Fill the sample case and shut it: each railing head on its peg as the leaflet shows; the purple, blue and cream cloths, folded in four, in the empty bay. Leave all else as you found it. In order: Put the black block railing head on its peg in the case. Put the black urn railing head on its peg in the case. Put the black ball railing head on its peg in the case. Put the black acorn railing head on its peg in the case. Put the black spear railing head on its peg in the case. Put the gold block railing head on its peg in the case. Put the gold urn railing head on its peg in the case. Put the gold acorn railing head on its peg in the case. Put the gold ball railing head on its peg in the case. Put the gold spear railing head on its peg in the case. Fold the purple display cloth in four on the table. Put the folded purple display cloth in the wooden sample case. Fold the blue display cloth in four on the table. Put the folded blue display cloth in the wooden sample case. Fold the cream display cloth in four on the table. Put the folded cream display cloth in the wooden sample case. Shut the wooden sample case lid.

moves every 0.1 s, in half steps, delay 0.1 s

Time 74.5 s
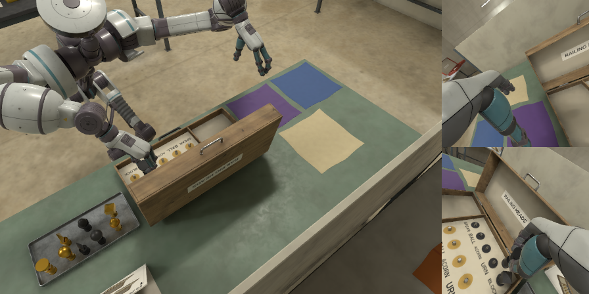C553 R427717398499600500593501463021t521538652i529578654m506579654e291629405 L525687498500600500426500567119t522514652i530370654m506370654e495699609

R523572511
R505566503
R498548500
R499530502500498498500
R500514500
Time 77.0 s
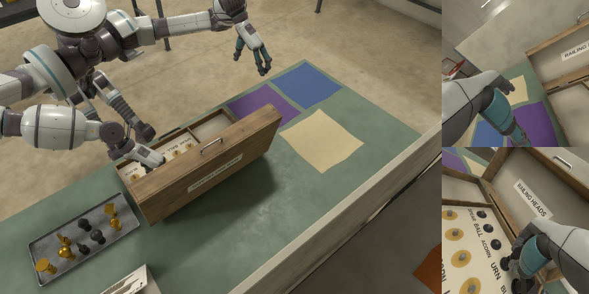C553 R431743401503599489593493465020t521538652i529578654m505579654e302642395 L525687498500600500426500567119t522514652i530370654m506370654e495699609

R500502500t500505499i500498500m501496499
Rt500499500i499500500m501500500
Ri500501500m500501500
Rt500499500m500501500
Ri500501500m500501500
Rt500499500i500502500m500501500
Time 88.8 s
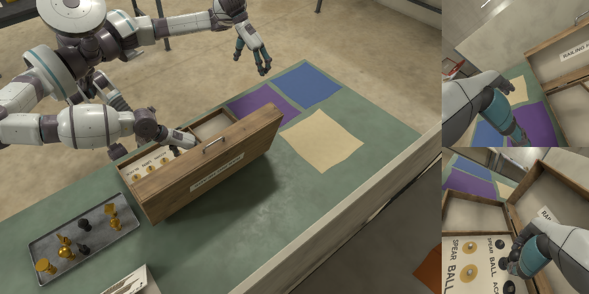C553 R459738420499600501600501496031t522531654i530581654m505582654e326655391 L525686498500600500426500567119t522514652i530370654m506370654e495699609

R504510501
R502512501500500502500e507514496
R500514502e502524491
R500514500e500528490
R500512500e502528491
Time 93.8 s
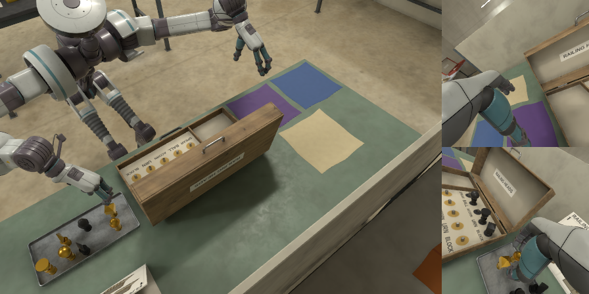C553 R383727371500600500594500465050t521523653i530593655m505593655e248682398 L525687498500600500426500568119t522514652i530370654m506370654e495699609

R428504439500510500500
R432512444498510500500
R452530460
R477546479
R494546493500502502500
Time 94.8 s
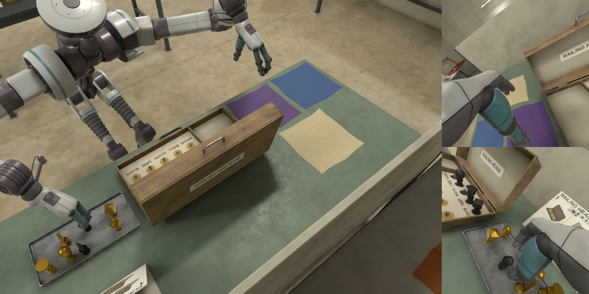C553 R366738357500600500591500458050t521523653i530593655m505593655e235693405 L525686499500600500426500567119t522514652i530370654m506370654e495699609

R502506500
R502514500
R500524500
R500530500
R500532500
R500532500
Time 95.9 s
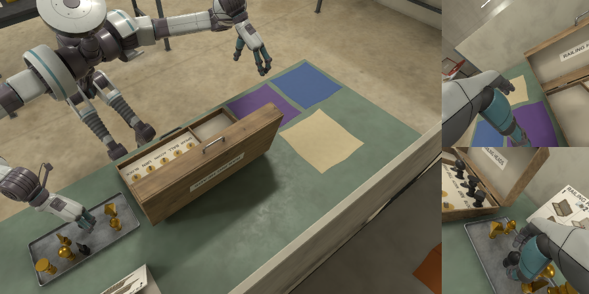C553 R366748357500600500591500458050t521523653i530593655m505593655e235695406 L525687498500600500426500567119t522514652i530370654m506370654e495699609

hold
Rt500502500i500497500m501498500
Rt500505500i500494500m501495500
Ri500494500m500495500
Rt500504500i500494500m500495500
Rt500504500i500494500m500495500
Ri500494500m500495500
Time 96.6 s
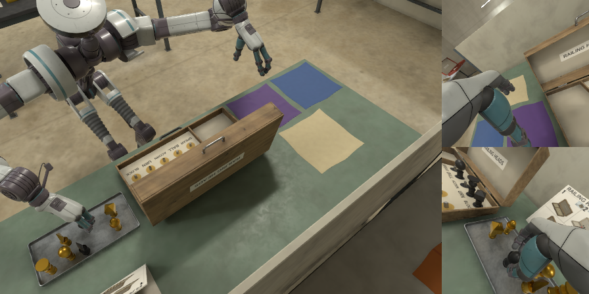C553 R366748357500600500591500458038t521528653i530586655m506587655e235695406 L525687498500600500426500567119t522514652i530370654m506370654e495699609

Rt500504500i500494500m500495500
Rt500504500i500494500m500495500
Rt500504500i500494500m500495500
Rt500504500i500499500m500495500
Rt500499500m500495500
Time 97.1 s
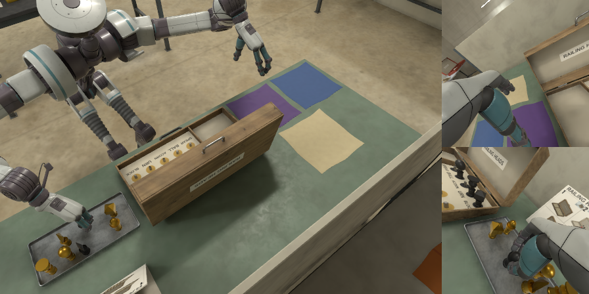C553 R366748357500600500591500458026t521532653i530578655m506579655e235695406 L525687499500600500426500567119t522514652i530370654m506370654e495699609

Rt500501500i500497499m500499500
Rt500505499i500493498m500499499
Rt500508498
Rm500499499
hold
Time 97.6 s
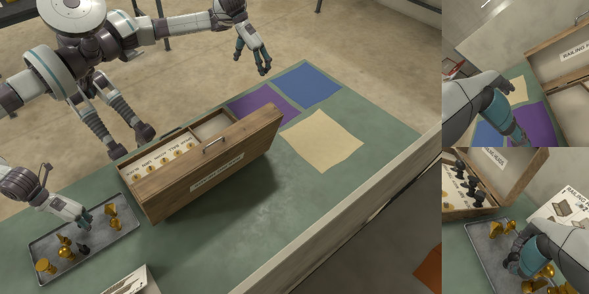C553 R366748357500600500591500458023t521533653i530575654m506577654e235695406 L525687499500600500426500568119t522514652i530370654m506370654e495699609

Rt501507499
Rt501508499i500496499m500498500
Rt501509499i500495499
R500500500t502510498i499494499m500498499
R500488500t502511498m500497499
R500472500
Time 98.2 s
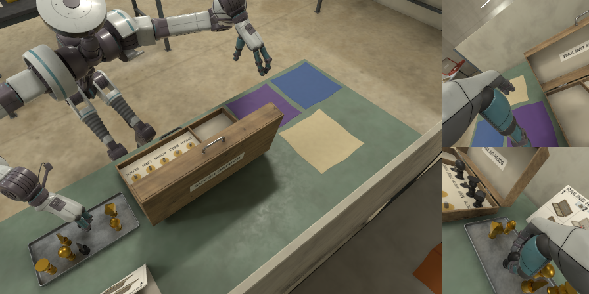C553 R366748357500600500591500458022t521534653i530575655m506577654e235695406 L525686499500600500426500567119t522514652i530370654m506370654e495699609

R502448500t501508498i500494498
R500426500t501509498i500493498
R500408500t501510497i500492497
R505402503t501511497
R520408516500498500500t501513497i500491497m500495498
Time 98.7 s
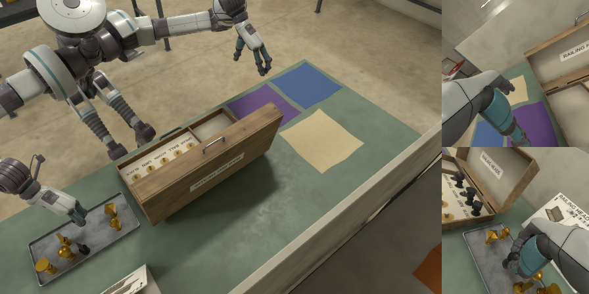C553 R366733357500600500591500458021t521534653i530575655m506577655e236692405 L525686498500600500426500567119t522514652i530370654m506370654e495699609

R538424532500496500500e528468481
R558454548500494500500
R571482559500492502500
R578494564500492500500
R579500566500492500500
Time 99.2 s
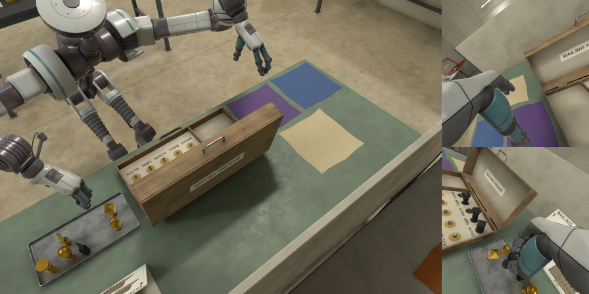C553 R377717367500600500593500462020t521535653i530575655m505577655e244683401 L525686498500600500426500567119t522514652i530370654m506370654e495699609

R578500564500492500500
R580500562500492500500e560462476
R581498559500492498500
R583500559501492498500
R585496556501492498500
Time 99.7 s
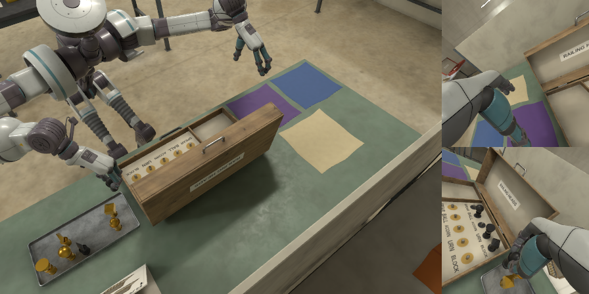C553 R399717384499600500595501469020t521535653i530575655m505577655e261671394 L525687498500600500426500567119t522514652i530370654m506370654e495699609

R586498552500492500500
R587498550500492500500e585464484
R589500547500492498500
R589500545500492498500
R589498547500492498500
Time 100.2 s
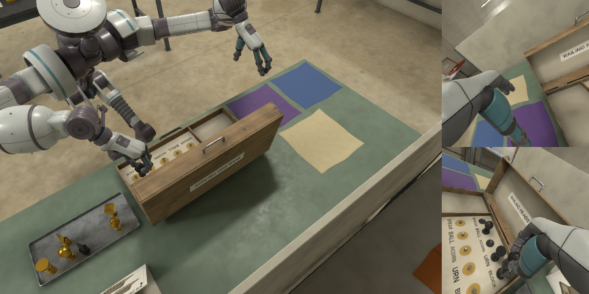C553 R423717398499600500597501476020t521535653i530575655m505577655e284660390 L525687499500600500426500567119t522514652i530370654m506370654e495699609

R589500547500492498500e596476498
R585508546500492500500e588486498
R561540533
R533568519500498498500
R512578506
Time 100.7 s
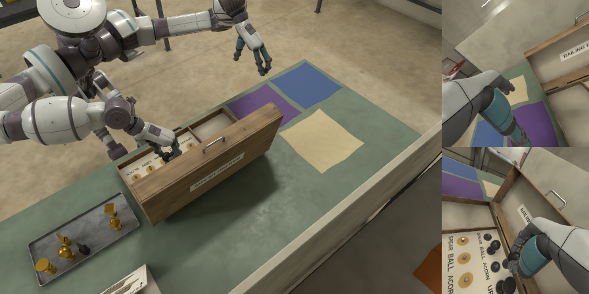C553 R445721410499600500598501482020t521535653i530575655m505577655e308654390 L526687499500600500426500567119t522514652i530370654m506370654e495699609

R500570500
R498552499
R498534500e500524492
R499516502e499516494
Re500506498
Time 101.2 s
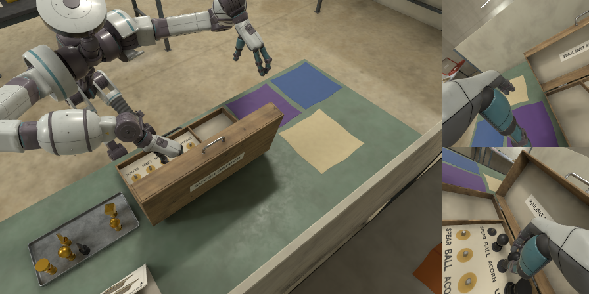C553 R447737411500600500598500483020t521535653i530575655m505577655e311660388 L525687498500600500426500568119t522514652i530370654m506370654e495699609

hold
hold
R500500500499498496500
R498504500498498492500
R496510501
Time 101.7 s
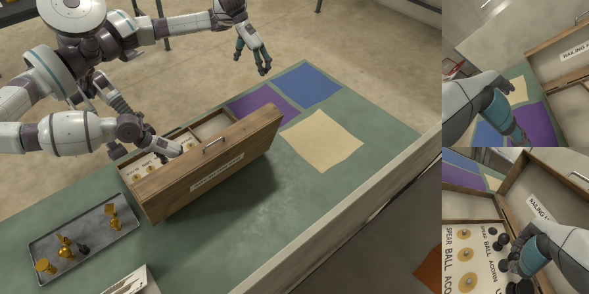C553 R447738411501600499599499483020t521535653i530575655m505577655e311661388 L526687499500600500426500567119t522514652i530370654m506370654e495699609

R498512499
R500512500
R500514502
R500514502
R498512500
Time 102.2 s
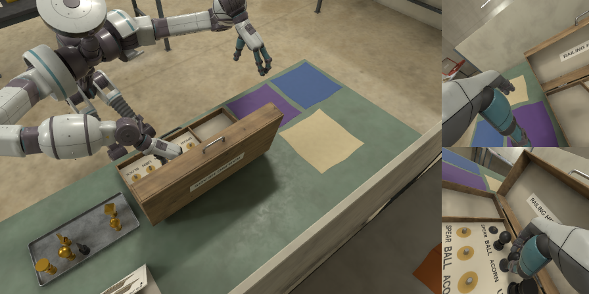C553 R446742411503600499599496484020t521535653i530575655m505577655e310663387 L526687498500600500426500567119t522514652i530370654m506370654e495699609

R498508500
R500504500
R500502500
hold
hold
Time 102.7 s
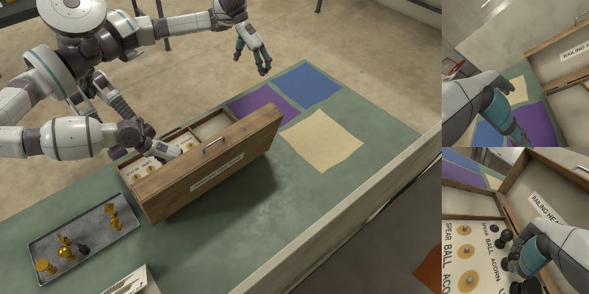C553 R446744411503600499599496484020t521535653i530575655m505577655e310664387 L525687498500600500426500567119t522514652i530370654m506370654e495699609

R498500500t500509498i499494499
Rt500503499i500498499m500499499
Rt500499500i500500499m500501500
R500500500i500501500
Rt500499500m500501500
Rt500499500i500501500m500502500
Rt500497500i500502500m500504500
Rt500494500i500509499m500508500
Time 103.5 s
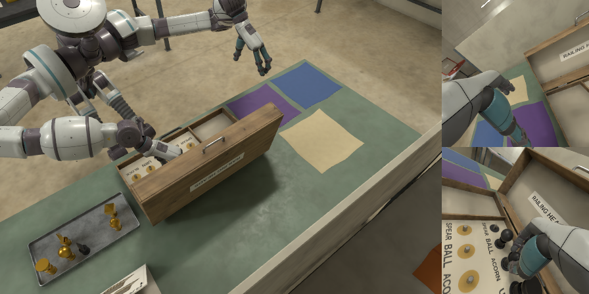C553 R446744411503600499599496484024t521533653i530577655m505578654e310664387 L525687498500600500426500567119t522514652i530370654m506370654e495699609

Rt500492500i500513499m500510500
Rt500495500i500510500
Rm501504500
Rt500501500
hold
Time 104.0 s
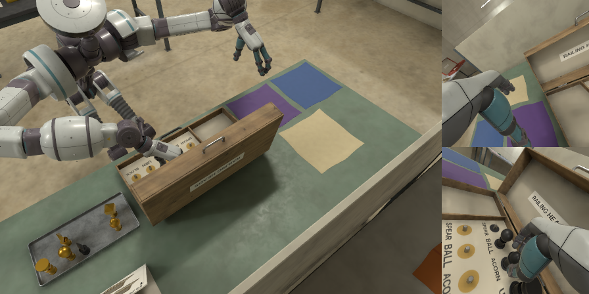C553 R446744411503600499599496484043t521526653i530590655m506589655e310664387 L525687498500600500426500567119t522514652i530370654m506370654e495699609

hold
R500486500
R500468500
R500446500
R498432499498500500500
R482422494498498500500
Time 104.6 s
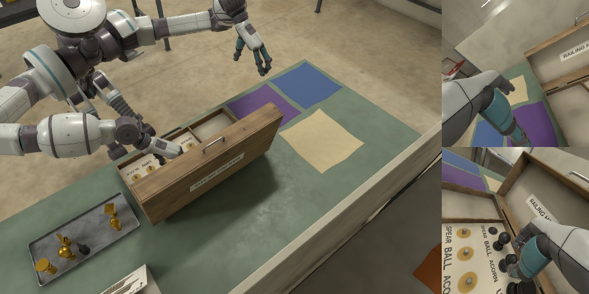C553 R446738411503600499599496484042t521527653i530590655m506589655e309661388 L525687498500600500426500567119t522514652i530370654m506370654e495699609

R462422486500494500500e448488506
R439438475500490500500e424508501
R418458466500486502500e410522500
R409470464500484502500
R409474464503484503500
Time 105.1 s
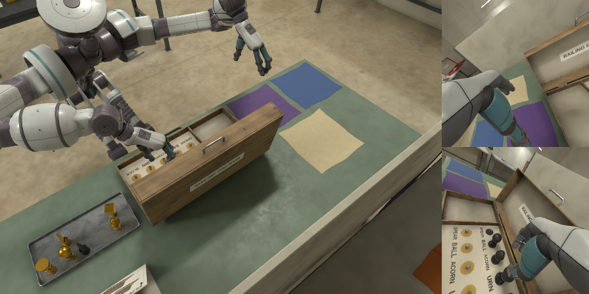C553 R434720406504600498599496491042t521527653i530590655m506589655e293659389 L525686499500600500426500568119t522514652i530370654m506370654e495699609

R409474464503484503500
R409474464501484504500
R407476464501484504500
R407474464501484504500e426540515
R409476462501484504500e432542516
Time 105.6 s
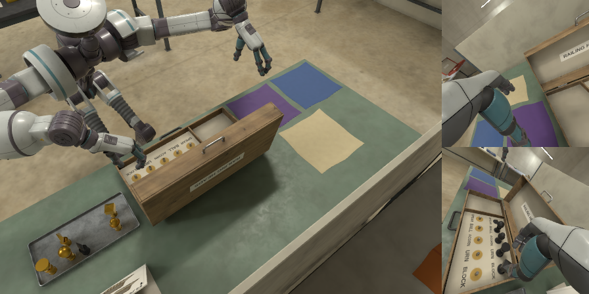C553 R409713396502600499600498506042t521527653i530590655m506589655e269668392 L525687499500600500426500567119t522514652i530370654m506370654e495699609

R411476463501486504500
R423478469501486504500
R434482474501488504500
R452488480501492504500
R468492485500496502500
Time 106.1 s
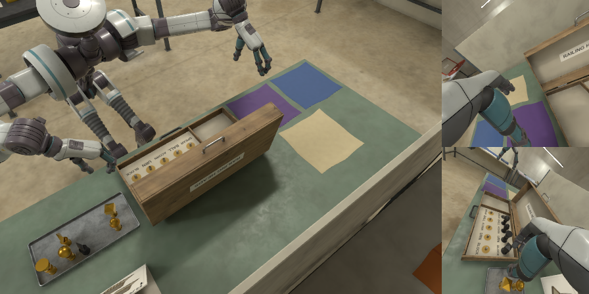C553 R387707388501600500598499519042t521527653i530590655m506589655e253677396 L525686499500600500426500567119t522514652i530370654m506370654e495699609

R486496491500498502500
hold
hold
hold
hold
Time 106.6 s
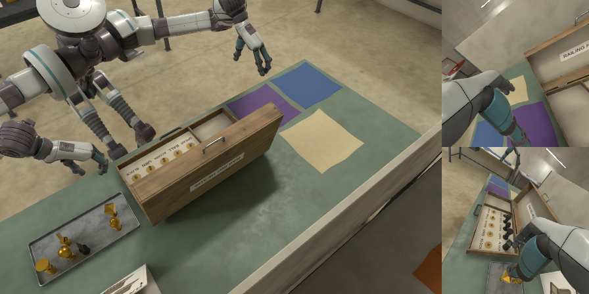C553 R383706386500600500598500521042t521527653i530590655m506589655e251678397 L525687499500600500426500567119t522514652i530370654m506370654e495699609

R498500500
R498500499
R497500497
R494498493
R492496492498502500500
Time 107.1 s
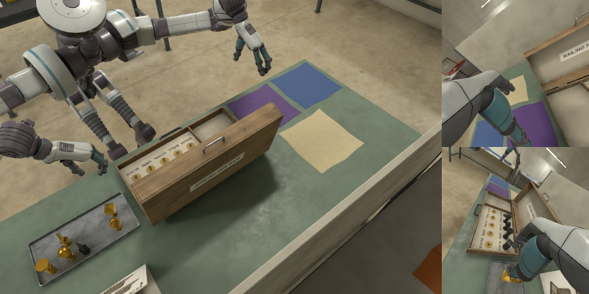C553 R382706385500600500598500521042t521527653i530590655m506589655e251678397 L525687499500600500426500567119t522514652i530370654m506370654e495699609

R489496490
R487496489500502502500
R487496487500504502500
R484494485498504500500
R481494482498504500500e488494509
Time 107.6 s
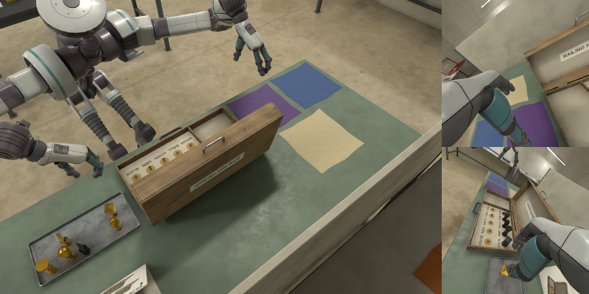C553 R379704382499600499598501519042t521527653i530590655m506589655e250678398 L525687498500600500426500567119t522514652i530370654m506370654e495699609

R479494480498504500500
R479492480499504502500
R477492481499504502500
R475494479499504502500
R472494476498506500500e484500510
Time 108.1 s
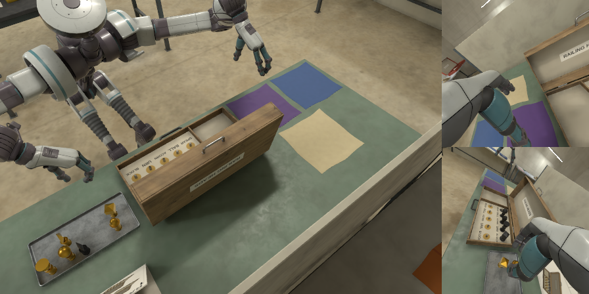C553 R373703377498600498599502515042t521527653i530590655m506589655e246679400 L525687498500600500426500567119t522514652i530370654m506370654e495699609

R469492474500506500500e484500510
R468490477500506502500e484502510
R468494477499506502500e484504510
R467494473499506502500e484506510
R463494474500506502500e484508510
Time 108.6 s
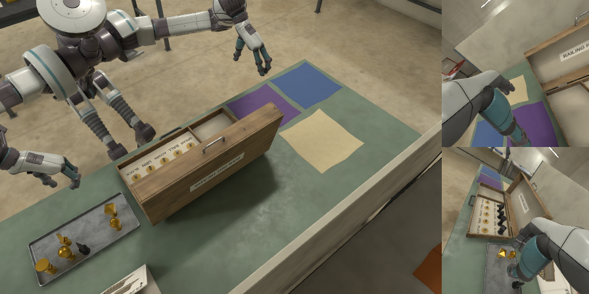C553 R365701370497600497599503510042t521527653i530590655m506589655e242680403 L525687498500600500426500568119t522514652i530370654m506370654e495699609

R461494474500506502500e482512510
R461494474500506500500e484510510
R461496474500506500500e484512510
R462498476500506502500e484512510
R462498476502506501500
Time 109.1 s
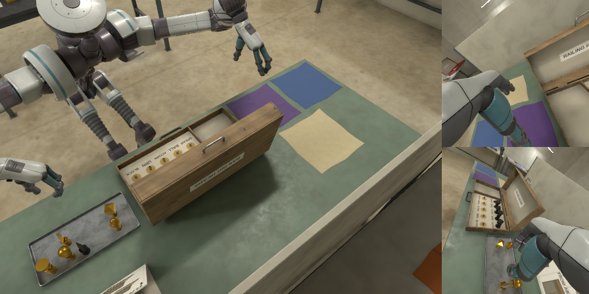C553 R355699363497600498600503504042t521527653i530590655m506589655e237683405 L525687499500600500426500568119t522514652i530370654m506370654e495699609

R460498477502506501500
R460502477502506501500
R462502476502506501500
R462504478502504500500
R462504480502504500500
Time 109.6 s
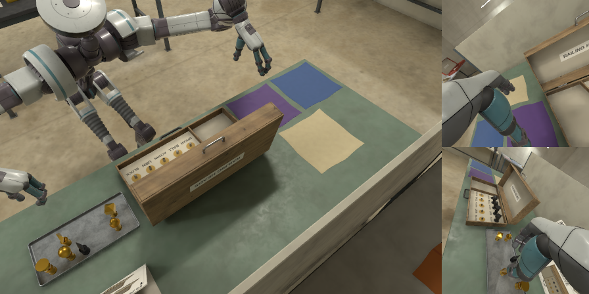C553 R344700357497600501600503499042t521527653i530590655m506589655e234688407 L525687498500600500426500567119t522514652i530370654m506370654e495699609

R465506481504504501500
R467508481504504501500
R469510481504504501500
R469510482504502501500e497518503
R472510484506502499500e497518503
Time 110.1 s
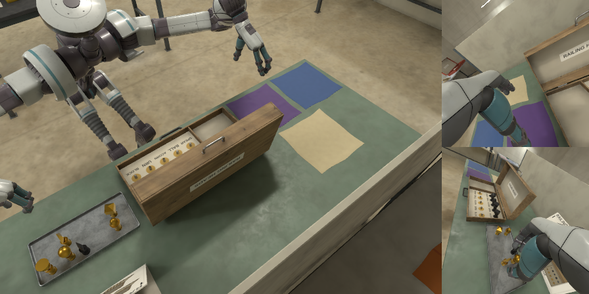C553 R335702352497600505600503495042t521527653i530590655m506589655e231694409 L525687499500600500426500567119t522514652i530370654m506370654e495699609

R476512485506500499500
R480512486504500501500
R483514488504500501500
R485512487506500499500
R487514487506498499500
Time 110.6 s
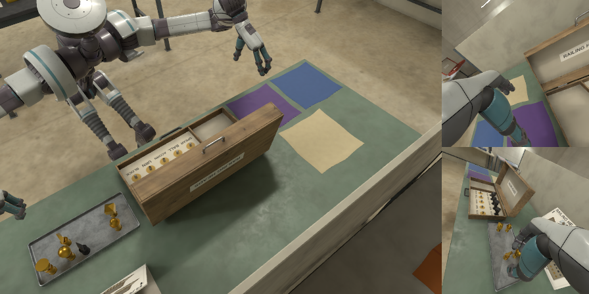C553 R329705348498599510600503495042t521527653i530590655m506589655e231698409 L525686499500600500426500567119t522514652i530370654m506370654e495699609

R491514488506496501500
R496512491506496501500
R498512492504496501500
R502512491504496501500e505486497
R504510491504494501500e507478494
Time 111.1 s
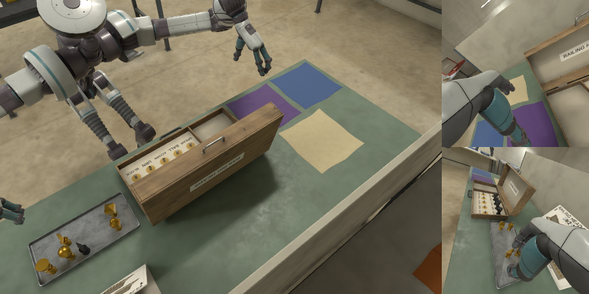C553 R327709346498599515600503499042t521527653i530590655m506589655e231696409 L525687499500600500426500567119t522514652i530370654m506370654e495699609

R506510492504492499500
R510510491504492499500
R515510492502490500500
R519510492502488500500
R521512493501484498500
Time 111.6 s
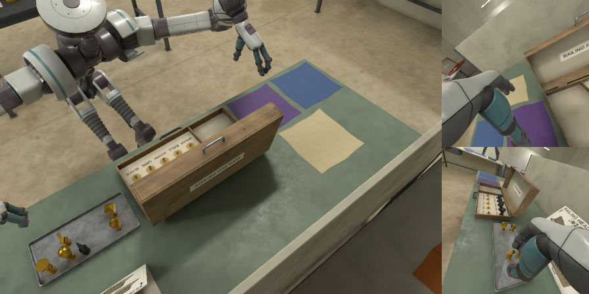C553 R330711344497598518600502507042t521527653i530590655m506589655e234690407 L525687498500600500426500567119t522514652i530370654m506370654e495699609

R523512493500482498500
R525512494500480498500
R528510496499480496500
R529510493499478496500
R532508495497478497500
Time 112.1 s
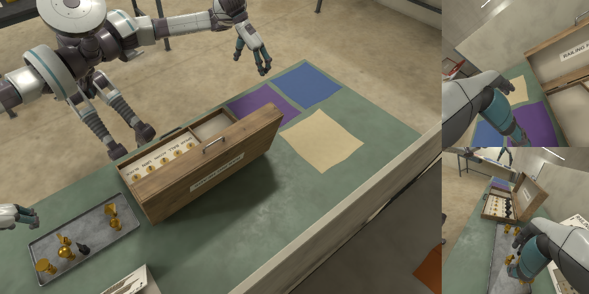C553 R337714342496598517597500525042t521527653i530590655m506589655e241681403 L525687498500600500426500567119t522514652i530370654m506370654e495699609

R534506494497478495500
R532504495497478495500
R532502495497478497500
R532500497495478497500
R532498497495480497500
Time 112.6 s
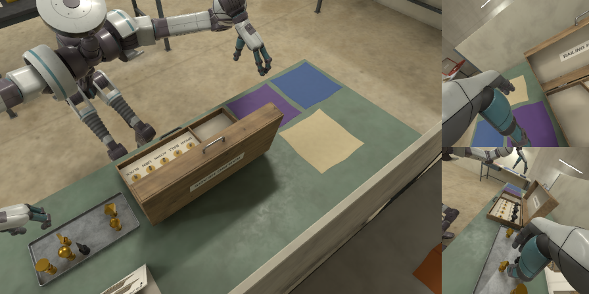C553 R345715340496599514589497545042t521527653i530590655m506589655e251672399 L525686498500600500426500567119t522514652i530370654m506370654e495699609

R530496497495482497500
R528494498495482497500
R526492498495482497500
R526492498497482497500
R524490498497482497500
